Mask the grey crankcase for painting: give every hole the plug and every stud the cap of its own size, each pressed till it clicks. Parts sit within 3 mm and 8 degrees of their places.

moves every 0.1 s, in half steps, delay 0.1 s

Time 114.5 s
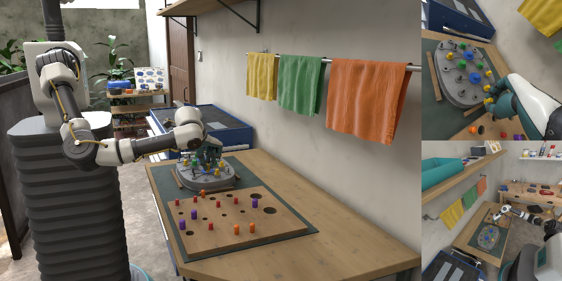C518 R490606506504600505556494583005t515536624i524557625m506556625r490541557l478541551e406575458

R503492610501496499500
R503494610
R502496612
R503496610500498500500
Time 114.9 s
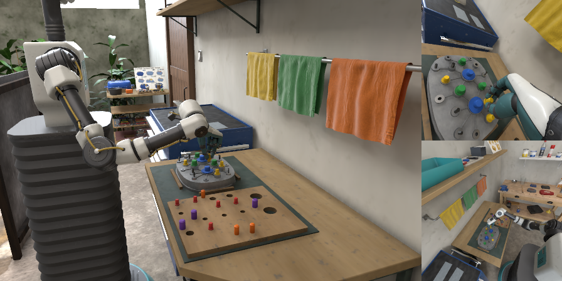C518 R492605532504600506554493584005t515536624i523557625m506556625r490543556l478542551e412585481

R503498607
R502500606500498500500t500508498i500496499m500497499
R500500596500498500500
R500500582
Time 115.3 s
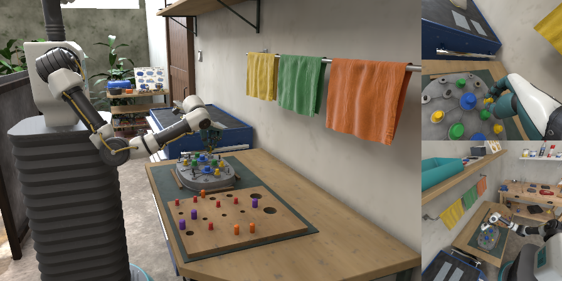C518 R492605551504600506553493585005t515536624i524557625m506556625r490543556l478542551e415588497

R500502565501498499500
R499504547
R499504530
R499504513t501509497i498495498m500496498
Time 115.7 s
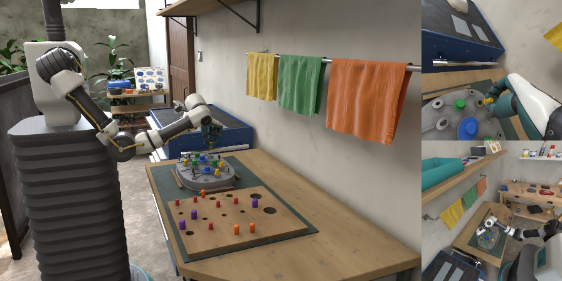C518 R493607566504600506552493585005t514536624i524556626m506557625r490543556l478542551e416589510

R497502506
R499502501m500495498
hold
hold
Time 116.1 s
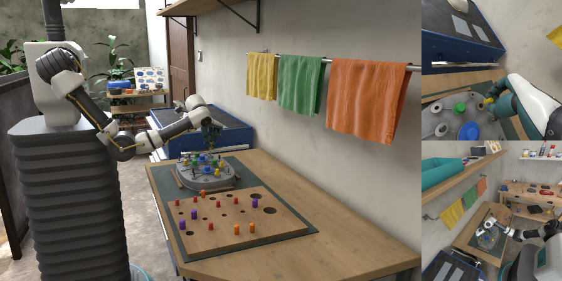C518 R493608567504600506552493585005t514536624i523556625m506557625r490543556l478542551e415589511

hold
hold
hold
R494496500
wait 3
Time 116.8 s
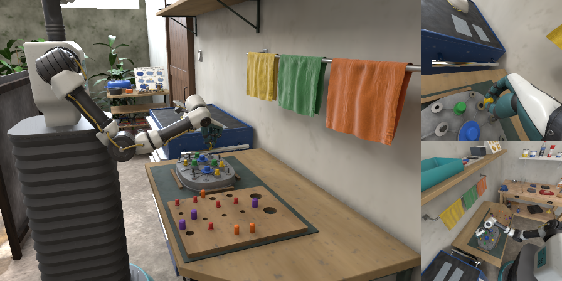C518 R493608567504600506552493585005t514536624i523556625m506556625r490543556l478542551e415589511

R497510500
R497524500
R497526500
R497522503
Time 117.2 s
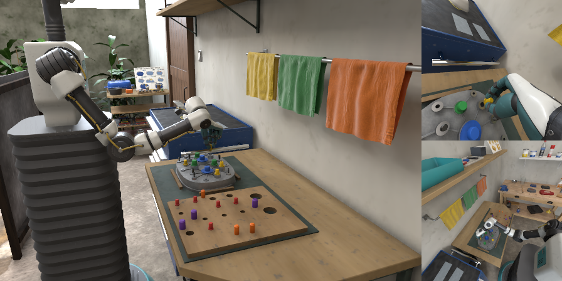C518 R493610567504600506552493585005t514536624i523556625m506556625r490543556l478542551e414590511

R497514503
R496512501
R499510501
R499508501
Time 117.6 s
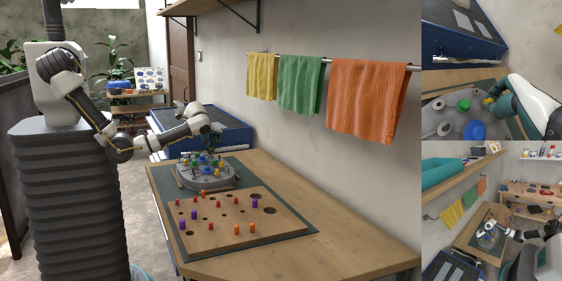C518 R493614567504600506552493585005t514536624i523556625m506556625r490543556l478542551e413591511

R499502501
Rt501510497
hold
Rt501511496
R496498501t501513495i499494498m500494497
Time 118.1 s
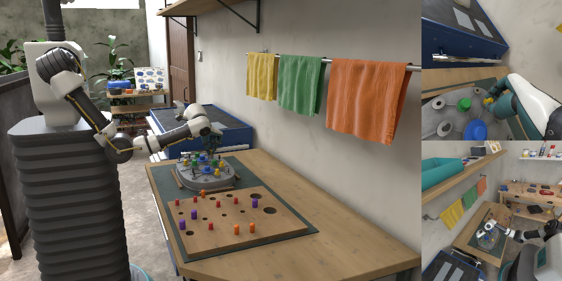C518 R493616567504600506552493585005t514536624i523556625m506556625r490543556l478542551e413591511

R497504500t501516494i499492497m500493496
R497512500t501516494m500492496
R496520499
R496528499
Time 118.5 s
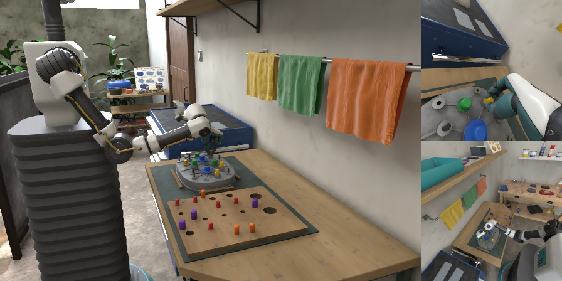C518 R493616567504600507552492585004t514537624i524556625m507556625r490543556l478542551e412591511

R496536499
R494540497t502516494i498492497m499492497
R494540497
hold
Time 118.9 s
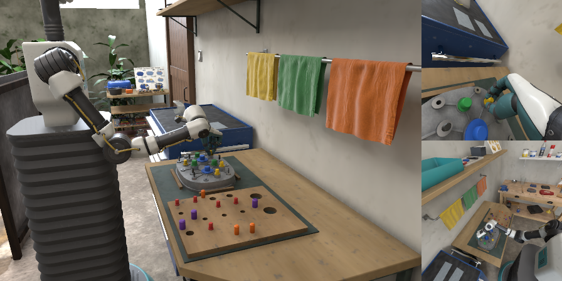C518 R493617567506599508551490585004t514537623i524555625m507556624r490543556l478542551e412591510

R496540499
hold
R496538499t502514496i498494498m499493499
R496524499t502511497i498495498m500495499
R497508500t502508498i499496499m500496500
R499496501t502506499i499497499m500496500
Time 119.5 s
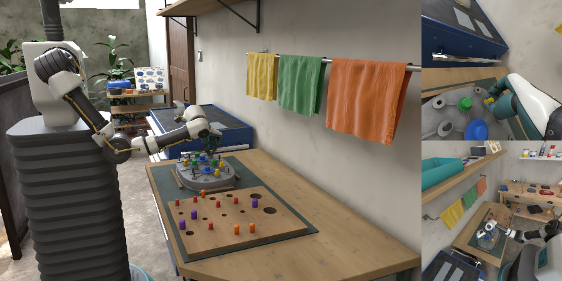C518 R493617567506600507551491585004t514537623i524556625m506556624r490543556l478542551e412591510

R497488503t501505499m500497500r499500501l501500501
R497486503499500501500t501505499i499497499r500499502l501499502
Rt501504499i500498499m500498499
R496488501r500499502l500499502
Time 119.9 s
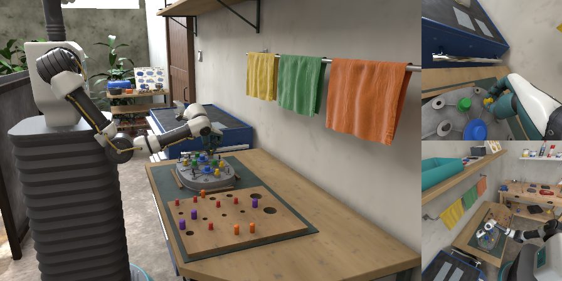C518 R493616567503600506552493585006t514535624i524556625m506557626r490542558l479541552e413591511

Rr500499502l500499502
Rt500504499r500499502
Ri499498500r500500502l501500502
Rt500502500i499499500r500500501
Rt500501500i500499500m500499500r500500499l500500499
R499492501500498500500t500499500i500501500m500501500
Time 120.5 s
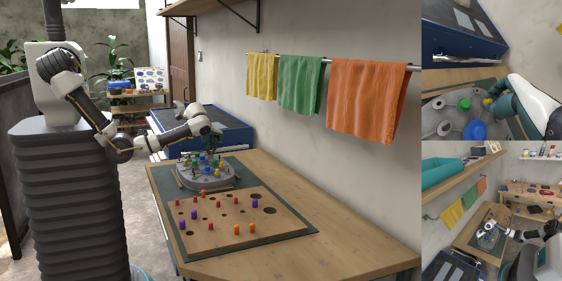C518 R493615567504600506552493585007t514535624i524557626m506557626r490541561l479540555e413591511

R497482500500490500500t500497500i500503500m500503500
R497472494500484500500t500495500i500505500m500505500
R493468470500482500500t500494499i500507499m500507499r500500502l500500502
R490468445500482500500t501496500i500505500r500500504l501499504
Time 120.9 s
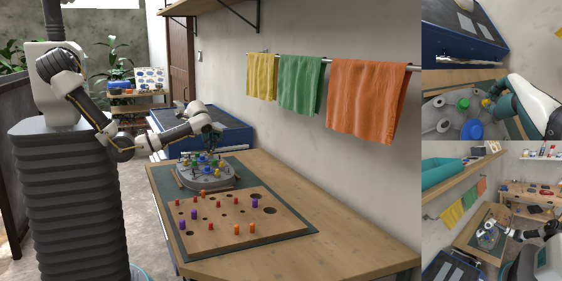C518 R492612567503600506546493588012t514533625i524559626m506560626r490541559l478540554e415589510

R486474415500480500500m500503499
R481484397500480500500r500501503l501499504
R480492390500484500500m500499500r500500502l500500502
R480498393500486500500r500500502
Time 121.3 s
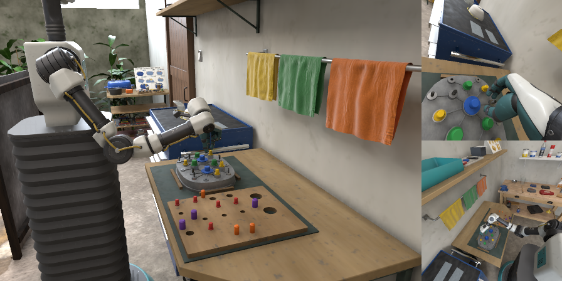C518 R490608550503600507534493594021t515529625i524564626m506566625r490541563l479539558e416587496

R481502391499484501500l500500501
R481504391499480501500r500499501
R481506388499478501500r500499501
R481508391500480500500
